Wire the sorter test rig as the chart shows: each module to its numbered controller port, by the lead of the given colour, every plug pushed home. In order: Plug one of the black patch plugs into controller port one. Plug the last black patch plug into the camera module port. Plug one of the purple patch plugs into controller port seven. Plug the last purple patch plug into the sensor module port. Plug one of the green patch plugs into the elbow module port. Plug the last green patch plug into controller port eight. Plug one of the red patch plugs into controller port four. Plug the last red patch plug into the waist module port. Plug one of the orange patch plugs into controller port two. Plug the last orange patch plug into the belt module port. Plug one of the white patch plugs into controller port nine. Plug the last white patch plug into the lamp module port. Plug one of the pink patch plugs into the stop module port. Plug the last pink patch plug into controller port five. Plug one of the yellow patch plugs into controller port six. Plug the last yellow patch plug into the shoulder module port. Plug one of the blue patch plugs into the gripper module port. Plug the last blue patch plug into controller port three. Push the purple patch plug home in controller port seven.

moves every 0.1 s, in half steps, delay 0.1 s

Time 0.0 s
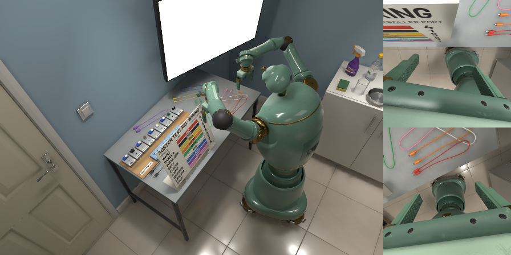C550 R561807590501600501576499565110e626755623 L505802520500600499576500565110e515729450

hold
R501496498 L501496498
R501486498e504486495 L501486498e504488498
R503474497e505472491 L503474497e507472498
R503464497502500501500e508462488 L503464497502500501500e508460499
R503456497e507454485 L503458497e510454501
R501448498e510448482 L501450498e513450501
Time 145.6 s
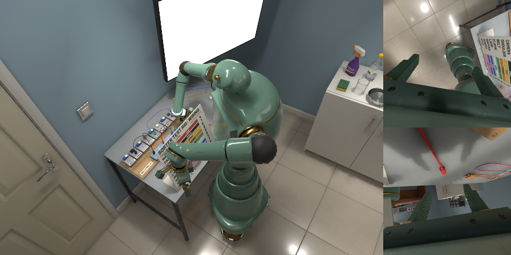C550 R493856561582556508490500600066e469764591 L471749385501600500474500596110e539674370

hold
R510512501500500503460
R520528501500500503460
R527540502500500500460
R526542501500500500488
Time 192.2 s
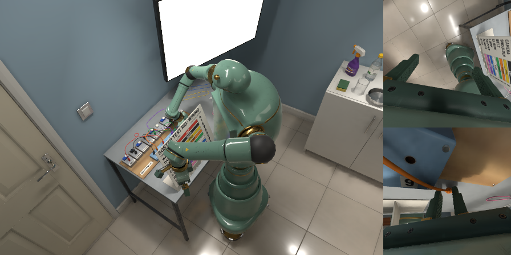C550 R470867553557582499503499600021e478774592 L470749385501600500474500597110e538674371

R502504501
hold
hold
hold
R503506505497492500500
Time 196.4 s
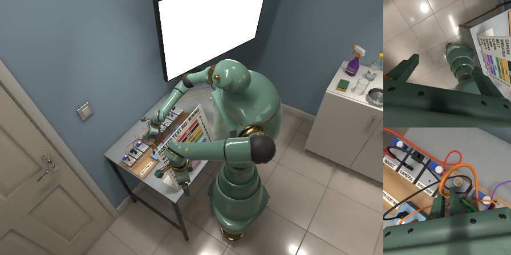C550 R394853527445583491484500599011e472781581 L470749385501600500474500597110e538674371

R497512500
R500512500
R502514501
R502514501
R500512500
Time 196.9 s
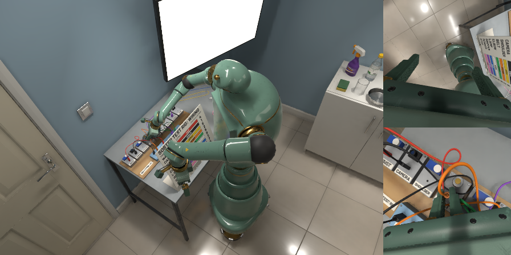C550 R393856527446584491484501599011e471782579 L470749385501600500474500597110e538674371

R500510500
R500510500
R500510500498500499500
hold
R500506500
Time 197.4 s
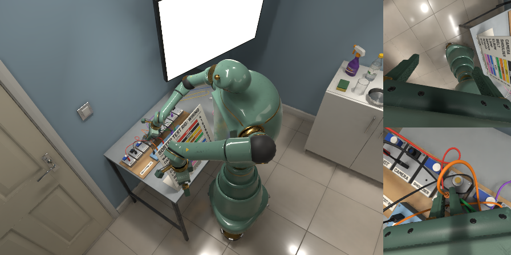C550 R394857527446584490484501599011e472783579 L470749385501600500474500597110e538674371

hold
R500510500
R500514500
R500518500
R498520499
hold
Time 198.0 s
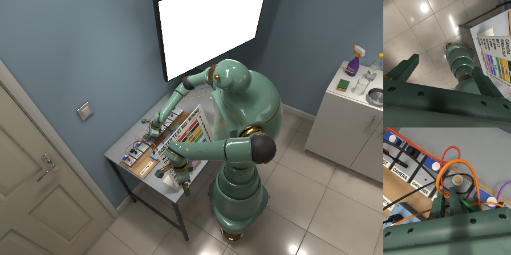C550 R394859527446583490484501599011e472783579 L471749385501600500474500597110e538674371

R500514500
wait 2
R500508500
R498502499501498498518
R498500499
hold
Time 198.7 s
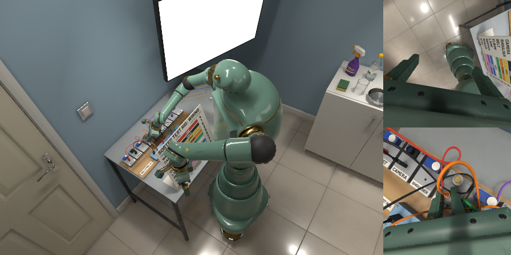C550 R394859527446583490484501599015e472783578 L470749385501600500474500597110e538674371

hold
R503498500
R507492501
R511482502
R520466504
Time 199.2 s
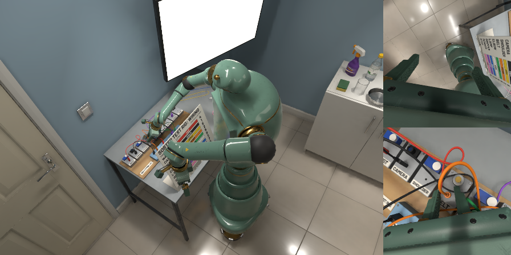C550 R394858527446584490483501599028e472783579 L470749385501600500474500597110e538674371

R529448506500502500538
R534422506498502499500
R536402505495506496500e505446546
R529408504486526485500
R520430504475544473500
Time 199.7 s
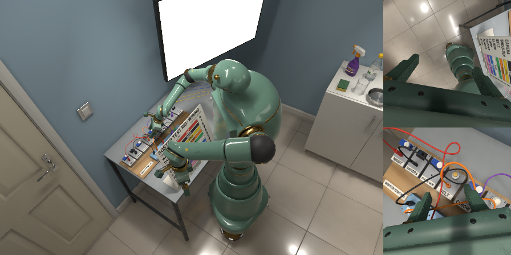C550 R401841529446584490485502599066e475774589 L470749385501600500474500597110e538674371

R520450507469552468500
R519462511471550469500
R515480507483532480500
R506492502494512492500
hold
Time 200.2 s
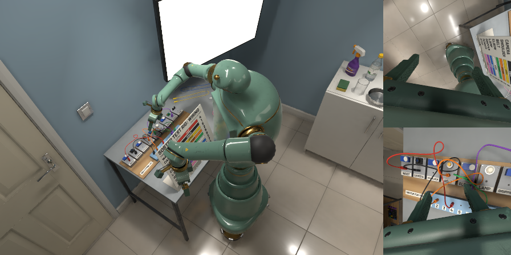C550 R406829531462592489525522594066e473768592 L470749385501600500474500597110e538674371

hold
hold
B499500495
B498500485
B496499474
